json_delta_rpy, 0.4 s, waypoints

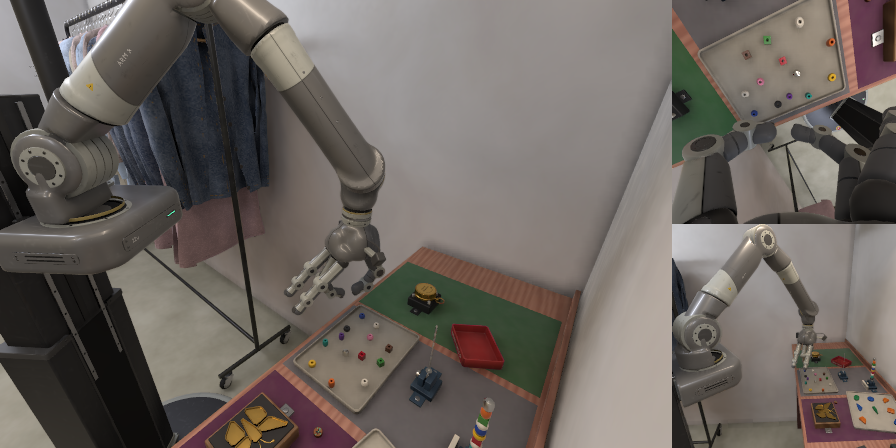R 578 23 999, -8 -4 -100, -89 -46 9, 17, tips 0 -21 158, 30 124 157, 0 19 160, -30 124 157. Base. Camera 588 -534 1431, -6 90 -42, 100 6 0

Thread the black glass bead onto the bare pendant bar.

{"arm": {"position": {"x": -0.1, "y": -8.0, "z": -17.9}, "rotation": {"roll": -0.7, "pitch": 1.7, "yaw": -2.0}, "thumb": {"thumb_x": 0.0, "thumb_y": 0.5, "thumb_z": -0.1}, "index": {"index_x": 0.0, "index_y": -0.1, "index_z": 0.7}, "middle": {"middle_x": 0.0, "middle_y": 0.3, "middle_z": 0.1}, "ring": {"ring_x": 0.0, "ring_y": -0.1, "ring_z": 0.7}}, "base": {"forward": -0.1, "left": 0.0, "turn_left": 0.0}}
